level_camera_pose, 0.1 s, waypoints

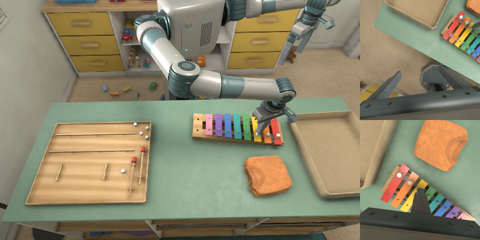R 345 791 490, 0 100 0, -93 0 -37, 0. L 509 632 800, 0 100 -1, -79 0 -61, 128. Base. Camera 1658, -1 82 57, 100 1 0
R586698372500600500407500463000 L627658450500600499421500439128 B500500500

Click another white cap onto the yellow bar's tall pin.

R586703372500600500407500464000 L627658450500600500420500440128 B500500499
